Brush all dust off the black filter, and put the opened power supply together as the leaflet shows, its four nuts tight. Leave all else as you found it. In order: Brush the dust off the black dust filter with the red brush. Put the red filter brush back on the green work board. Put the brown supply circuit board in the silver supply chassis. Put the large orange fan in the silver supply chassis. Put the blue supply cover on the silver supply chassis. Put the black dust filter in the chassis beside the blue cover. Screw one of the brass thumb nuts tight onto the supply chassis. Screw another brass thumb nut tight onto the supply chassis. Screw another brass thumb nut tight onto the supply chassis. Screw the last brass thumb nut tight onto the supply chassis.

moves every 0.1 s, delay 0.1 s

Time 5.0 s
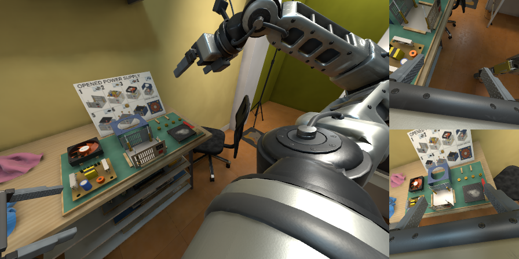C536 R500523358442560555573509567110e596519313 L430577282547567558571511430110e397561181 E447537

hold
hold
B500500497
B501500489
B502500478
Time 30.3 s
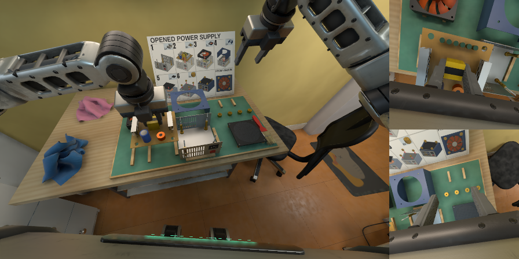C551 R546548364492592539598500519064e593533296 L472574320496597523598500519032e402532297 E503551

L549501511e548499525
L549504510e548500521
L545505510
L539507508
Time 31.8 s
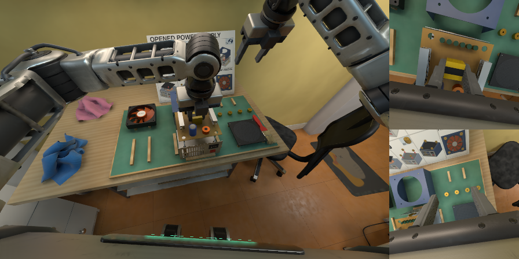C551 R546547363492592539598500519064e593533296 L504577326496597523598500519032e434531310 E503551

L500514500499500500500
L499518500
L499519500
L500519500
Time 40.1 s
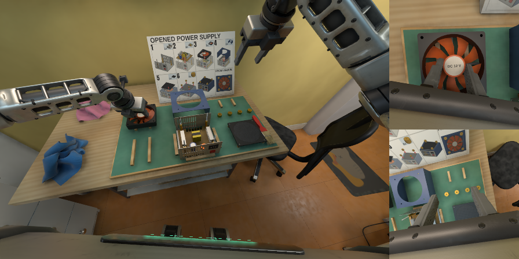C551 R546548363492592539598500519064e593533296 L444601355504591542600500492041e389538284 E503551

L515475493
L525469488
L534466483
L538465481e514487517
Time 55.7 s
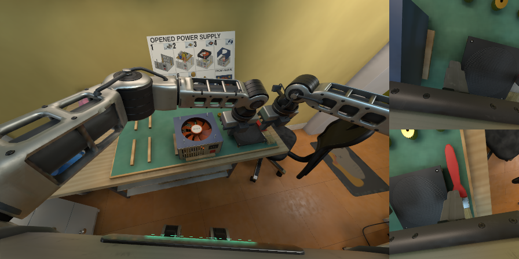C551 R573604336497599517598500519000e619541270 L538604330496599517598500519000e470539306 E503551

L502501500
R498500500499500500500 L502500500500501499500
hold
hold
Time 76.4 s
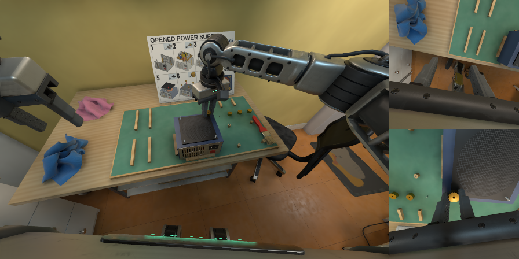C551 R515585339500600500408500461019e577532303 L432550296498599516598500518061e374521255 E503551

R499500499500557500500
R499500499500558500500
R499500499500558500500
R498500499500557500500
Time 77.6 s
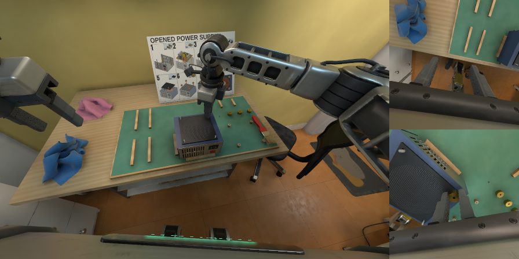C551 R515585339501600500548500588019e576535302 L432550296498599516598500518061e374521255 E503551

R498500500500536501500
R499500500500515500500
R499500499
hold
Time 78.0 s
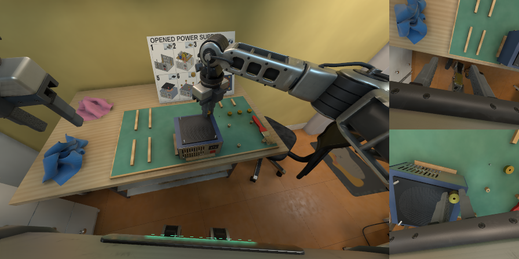C551 R515585339500600500580500560020e576537302 L432550296498599516598500518061e374521255 E503551

R499500499500503500500
R499500499500517500500
R499500499500533500500
R499500499500542500500
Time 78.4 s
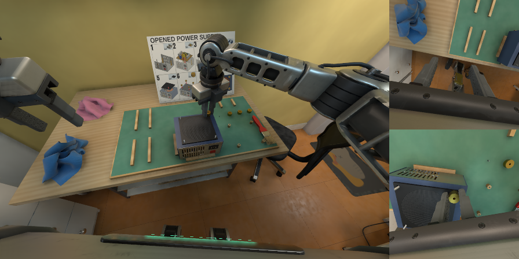C551 R515585339500600500589500547019e576537302 L432550296498599516598500518061e374521255 E503551

R499500499500541500513
R499500499500527500500
hold
hold
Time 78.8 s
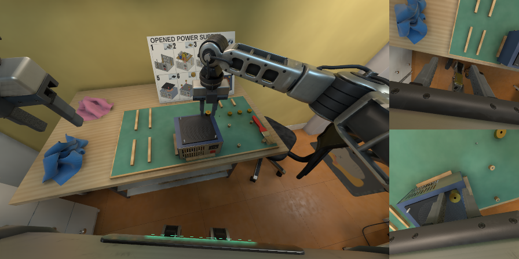C551 R515585339501600500600499504032e576538302 L432550296498599516598499518061e374521255 E503551

R500500500500496501500
R500500500500477501500
R500500500500457500500
R500500500500446500500
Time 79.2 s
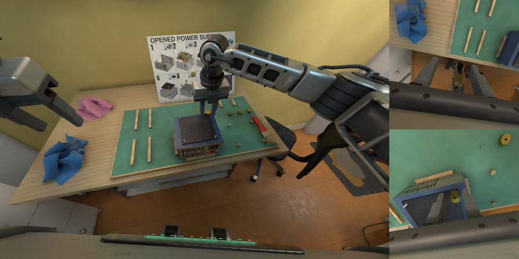C551 R515585339500600500597500524032e576538302 L432550296498599516598500518061e374521255 E503551

R500499500500447500500
R501495500500464500500
R501491501500482500500
R505487504500489500500
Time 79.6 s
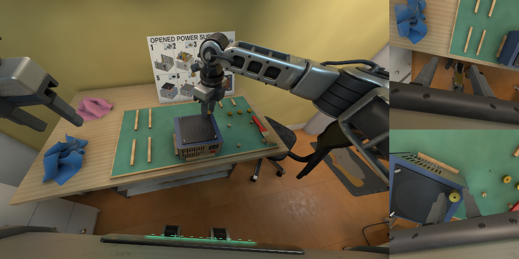C551 R515584339500600500565500576032e576536302 L432550296498599516598500518061e374521255 E503551

R512485509500487500500
R523489518500484500500
R533496525500482500500
R538504529500481500500
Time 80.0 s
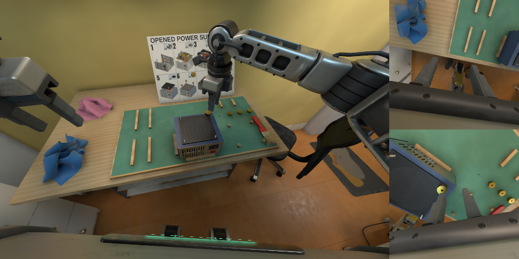C551 R522579345500600500548500588032e579532302 L432550296498599516598499518061e374521255 E503551

R538512528500480500500
R534524525500480500500
R528534521500481500500
R522540517501482500500
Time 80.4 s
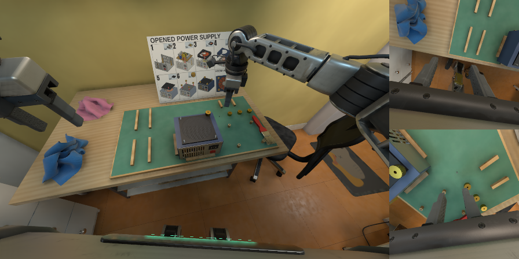C551 R537586356500600499521501598032e583533301 L432550296498599516598499518061e374521255 E503551

R517539513501484500500
R512529508500488500500
R507518505500492500500
R503508503
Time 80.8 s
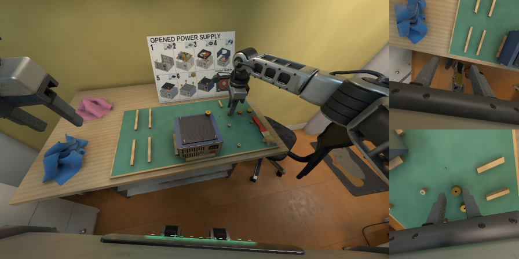C551 R544600360500600499501501600032e582539300 L432550296498599516598500518061e374521255 E503551

hold
R500500500
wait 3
R500502500
R500505500
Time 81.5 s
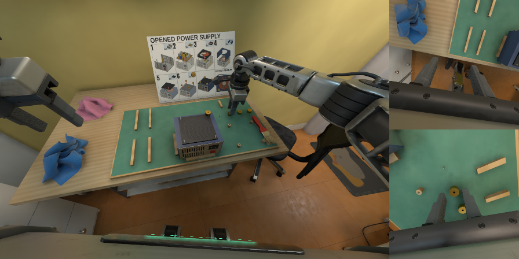C551 R544601361500600500499500600032e582540300 L432550296498599516598500518061e374521255 E503551

R500510500
R500513500
R500512500
R499508500
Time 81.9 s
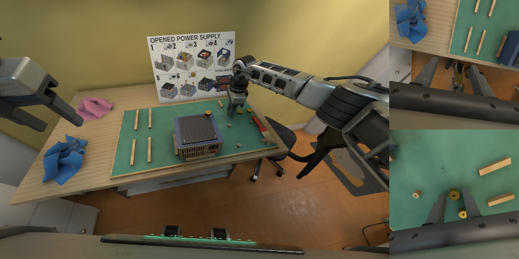C551 R544605361500600500499500600032e581542300 L432550296498599516598500518061e374521255 E503551

hold
R500501500
R501500500500500499468
hold
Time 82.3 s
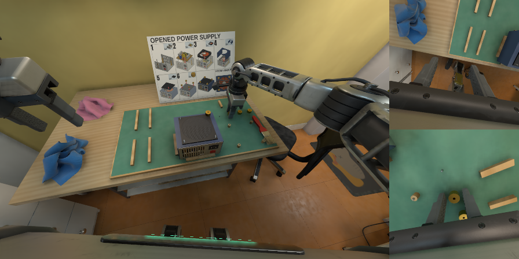C551 R544607361500600500499500600032e581543300 L432550296498599516598500518061e374521255 E503551

hold
hold
R500499500
R500496500
R499491500501499501500
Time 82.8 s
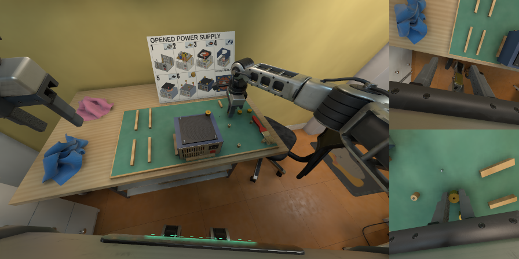C551 R544607361501600500499500600019e581543300 L432550296498599516598500518061e374521255 E503551

R498481498500497501500
R497470496500495500500
R494460494500491500500
R492456491500487500500
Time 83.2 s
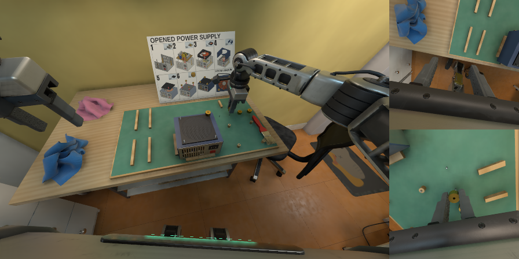C551 R543598360500600500493500600019e583539300 L432550296498599516598500518061e374521255 E503551

R488457488499485500500
R485462484499484500500
R479472478500483500500
R473483472500483500500
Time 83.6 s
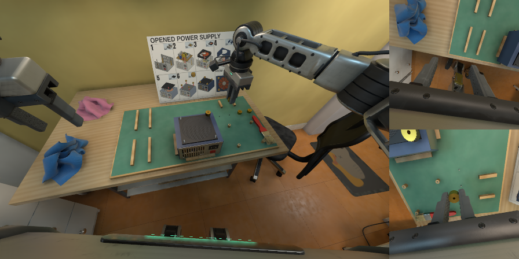C551 R538580354500600500471500596019e585531300 L432550296498599516598500518061e374521255 E503551

R468492468500483500500
R465498465499484500500
R464500464499484500500
R464501463499483500500
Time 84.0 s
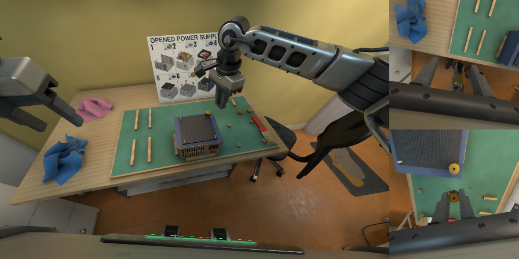C551 R524577340500600500449500586019e584530300 L432550296498599516598500518061e374521255 E503551

R464500464500483500500
R464500464500484500500
R464500464500484500500
R465501464499483500500
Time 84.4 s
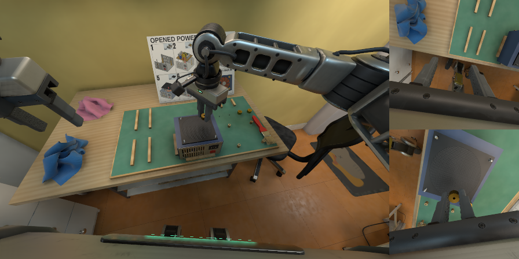C551 R508577325500600500429500571019e578531303 L432550296498599516598500518061e374521255 E503551

R467500466499484500500
R471500470500487501500
R479500478500491501500
R487500486500490500500
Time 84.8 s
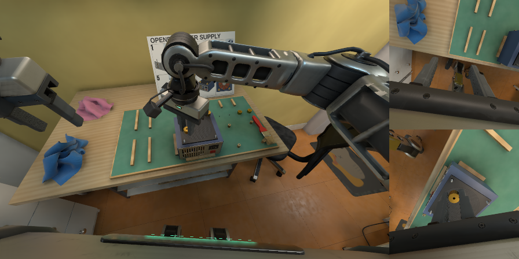C551 R495577311500600500416500554019e567531305 L432550296498599516598500518061e374521255 E503551

R494500494500477500500
R498500499500461500500
R500500501500453500500
R500500501500452500500
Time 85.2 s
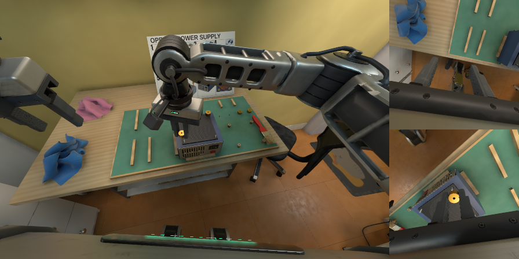C551 R493577309500600500401500516019e564531305 L432550296498599516598500518061e374521255 E503551

R500500500500451500500
R500500500500451500500
R500500500500451500500
R500500500500451500500
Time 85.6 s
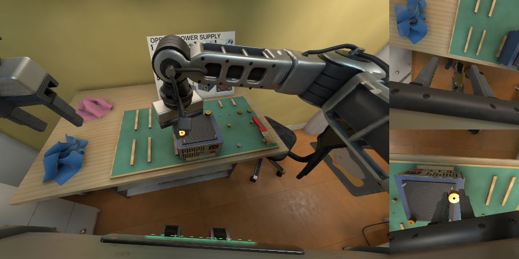C551 R493577309500600500411500455019e564530305 L432550296498599516598500518061e374521255 E503551

R500500500500451500500
R500500500500454500500
R500500500500471500500
R500499500500489500500
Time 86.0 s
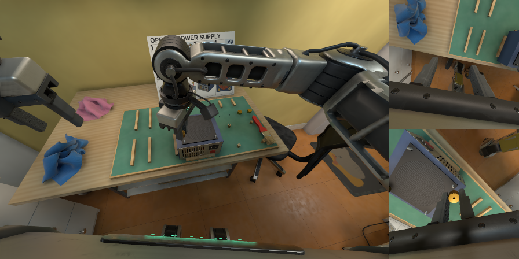C551 R492578309500600500466500406019e564529305 L432550296498599516598500518061e374521255 E503551

hold
hold
hold
R501502500
R502505500500499500500
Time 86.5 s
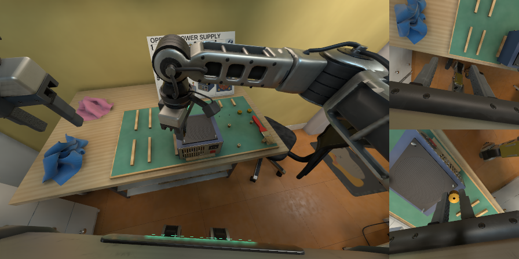C551 R492577309500600500470500405019e564529305 L432550296498599516598500518061e374521255 E503551

R503508499
R503510499
R502510499
R501509500
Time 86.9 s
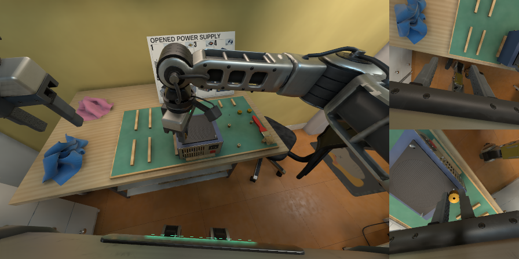C551 R494581309500600500470500404019e566530305 L432550296498599516598500518061e374521255 E503551

R500508500
R500507500
R500505500
R500503500500504499500
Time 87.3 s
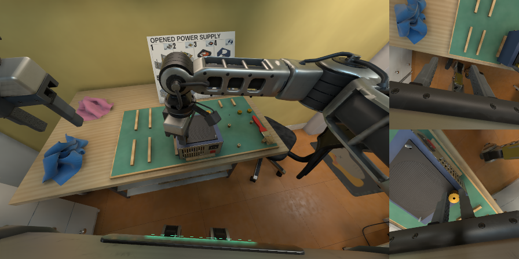C551 R494584309500600500471500404019e566532305 L432550296498599516598500518061e374521255 E503551

R500502500500523499500e498505500
R500500500500540500500
R500500500500531500500
R500500500500512500500
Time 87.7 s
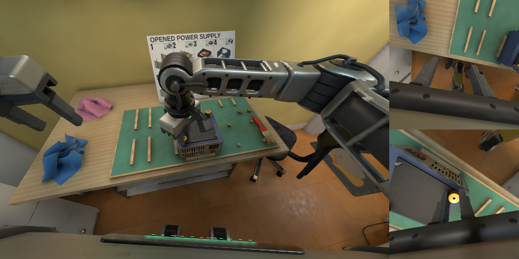C551 R494584309500600500438500421019e566533305 L432549296498599516598500518061e374521255 E503551

R500500500500502500500
hold
R500500500500500500510
R500500500500500500505
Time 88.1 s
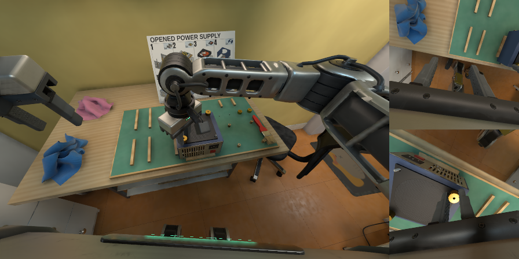C551 R494584309500600500435500424020e566533305 L432549296498599516598499518061e374521255 E503551

hold
R501501501
R501502503
R497502507500498500500
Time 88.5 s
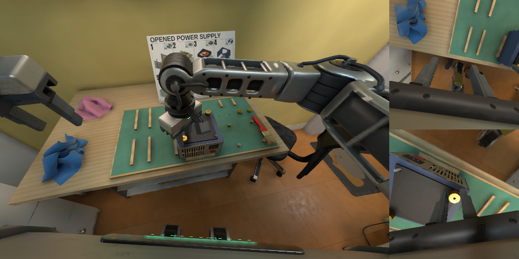C551 R494584309500600500435500424024e566534305 L432549296498599516598500518061e374521255 E503551

R492501510500497500500
R493500513501497500500
R499500513501497500500
R507500515501496500500
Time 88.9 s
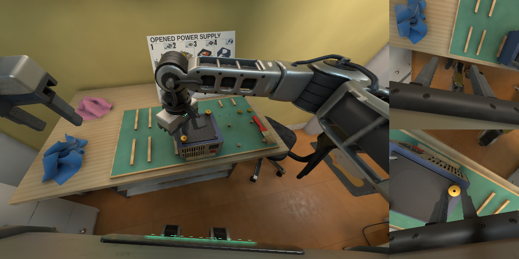C551 R492585312500600500437500422025e563533305 L432549296498599516598499518061e374521255 E503551

R514500515500496500500
R517500506500496500500
R518500495500497499500
R516500489500496499500
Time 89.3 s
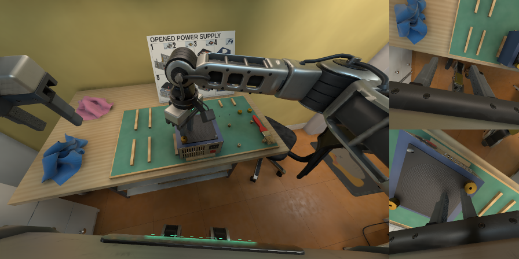C551 R496585316499600500442500419024e567533304 L432549296498599516598499518061e374521255 E503551

R514499489500496500500
R508500489500496500500
R501500488499496500500
R494500486499496500500
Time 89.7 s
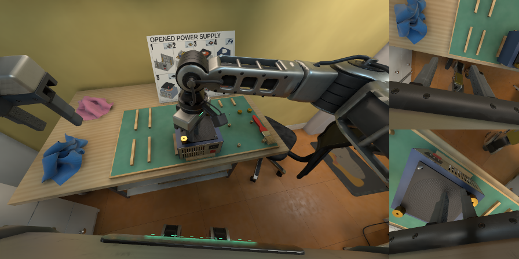C551 R501585313500600501446500416024e573533303 L432549296498599516598500518061e374521255 E503551

R488500485500496500500
R484500493500496500500
R480500503500496500500
R481500510500497500500
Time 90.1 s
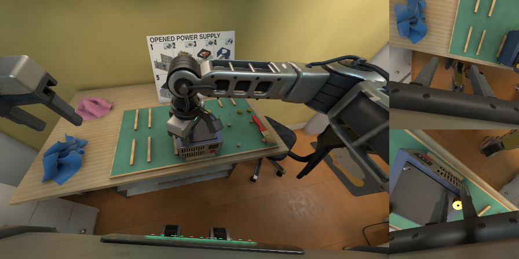C551 R496585308500600500452500413024e569533304 L432549296497599516598500518061e374521255 E503551

R484500511500497500500
R490499511500497500500
R497499512501497500500
R504500516501496500500
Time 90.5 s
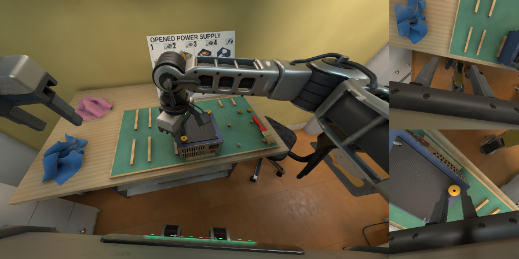C551 R491585312501600499456499410025e562533305 L432549296498599516598500518061e374521255 E503551

R510500518501496500500
R516500510500497500500
R518500499500497500500
R518500492500496500500
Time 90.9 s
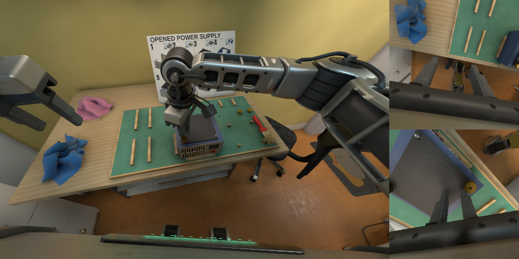C551 R494585317500600500460500409024e565532305 L432549296498599516598499518061e374521255 E503551

R516500492500496500500
R510500491500496500500
R503500489499496500500
R497500486500496500500
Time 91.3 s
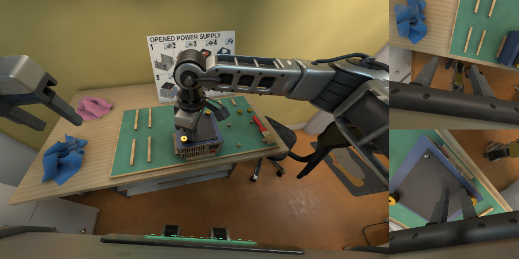C551 R500585314500600500465500406024e571532304 L432549296498599516598499518061e374521255 E503551

R491500483500496500500
R485500489500496500500
R481500498499497500500
R486500503
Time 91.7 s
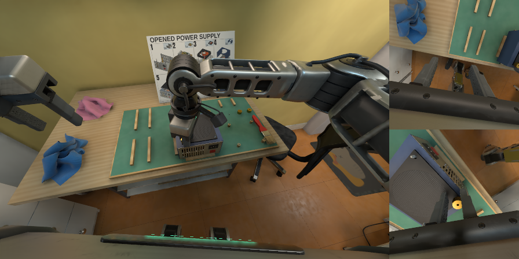C551 R496585309500600500471500404024e569533304 L432549296497599516598500518061e374521255 E503551

hold
hold
hold
R493500503
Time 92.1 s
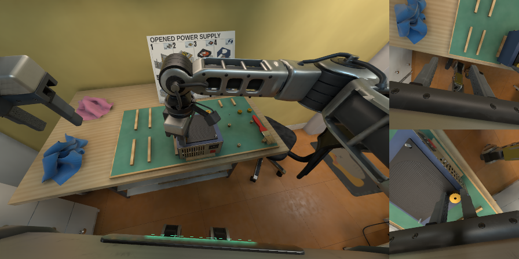C551 R494585309500600500471500404024e566533305 L432549296498599516598500518061e374521255 E503551

R488500506
R489500509
R495500512
R502499517
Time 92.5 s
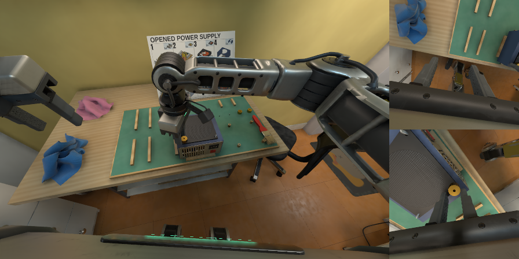C551 R490585311500600499471499404025e562532305 L432549296498599516598499518061e374521255 E503551

R509499519501500500500
R515500512
R519500502
R522500495
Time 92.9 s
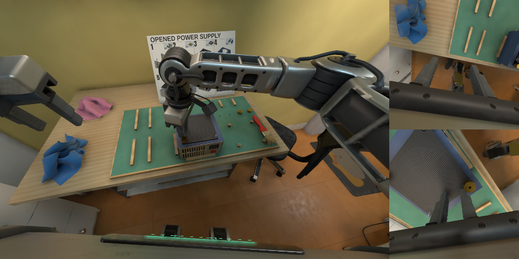C551 R494584317500600500471500404024e564532305 L432550296498599516598499518061e374521255 E503551

R520500494
R514500492
R506500488
R498500483
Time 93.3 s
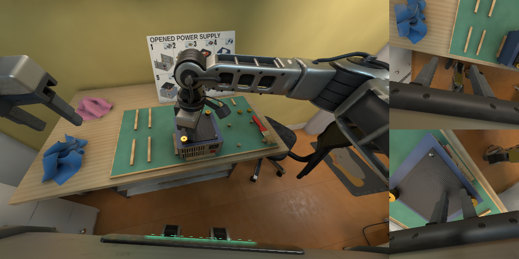C551 R501584314500600500471500404024e572532304 L432549296498599516598499518061e374521255 E503551

R491500480
R484500488
R481500498
R487500503
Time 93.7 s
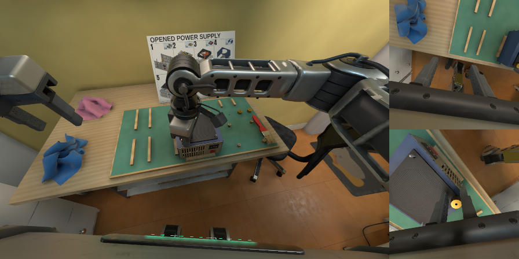C551 R496584308500600500471500404024e569532304 L432549296498599516598500518061e374521255 E503551

hold
hold
R500500500500500500476
hold
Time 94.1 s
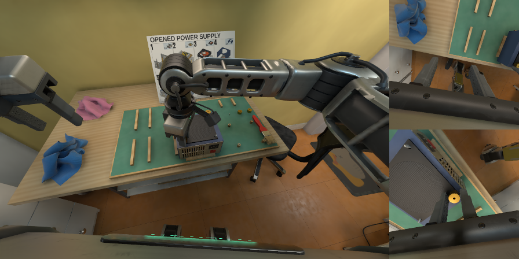C551 R494584309500600500471500404024e566532305 L432549296498599516598500518061e374521255 E503551

hold
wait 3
R500500500500523500500
R500500500500546500500e500507499
R500500500500555500500
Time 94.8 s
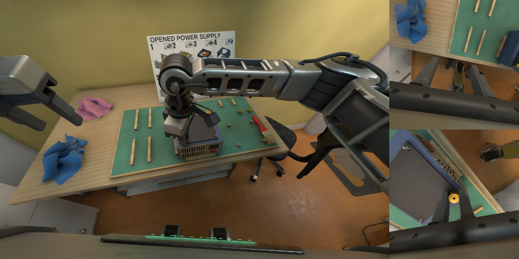C551 R494584309500600500460500408019e566532305 L432549296498599516598500518061e374521255 E503551

R500500501500556500500 L500500500
R500500501501557500500
R500500501501557500500
R500500501500557500500
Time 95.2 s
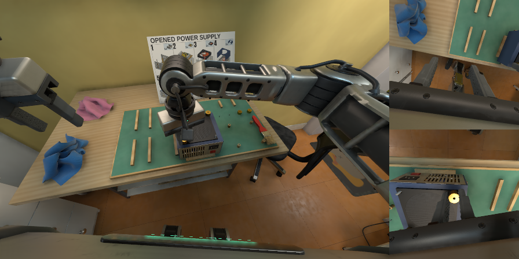C551 R494585309500600500406500466019e566536305 L432550296498599516598500518061e374521255 E503551

R500500501500557500500
R500500501500556500500
R501500501500556500500
R501500501500557500500
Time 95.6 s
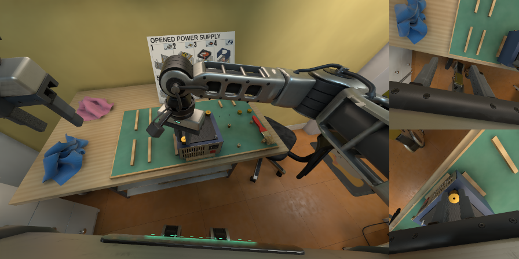C551 R494585309500600500411500546019e565537304 L432550296498599516598499518061e374521255 E503551

R501500501500557500500e498508499
R501500501500557499500
R501500500500557499500
R501500500500557500500e500494501
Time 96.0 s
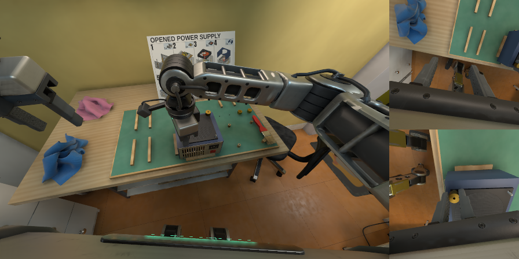C551 R494585309500600500474500596019e565540304 L432550296498599516598500518061e374521255 E503551

R501500500500557500500
R501500500500557499500
R501500500500556499500
R501500500500556500500
